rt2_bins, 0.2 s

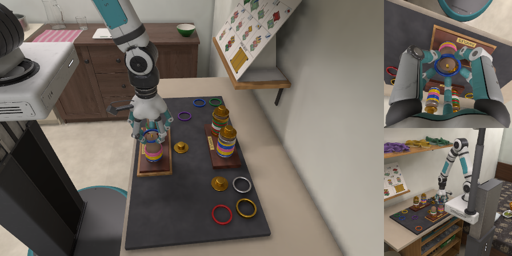R 414 -54 976, 0 0 -100, 60 80 0, 56, tips 0 -37 146, 34 -12 147, 21 29 146, -21 29 146, -35 -11 146. Base. Camera 473 -573 1464, 10 73 -67, 99 -11 3

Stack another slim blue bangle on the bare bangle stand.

0 128 128 111 128 128 128 170 128 128 128 128 128 128 128 128 128 128 128 128 128 128 128 128 128 128
